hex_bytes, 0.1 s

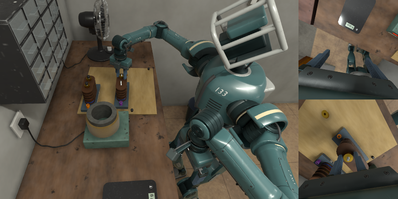R -112 703 847, 0 100 1, 91 0 -41, 34. L 158 569 274, 0 100 1, -30 -1 95, 110. Base. Camera 1747, 5 72 69, 100 -6 0

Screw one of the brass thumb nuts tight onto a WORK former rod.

8008008008027FF6C8A04800800800800800800000800800800
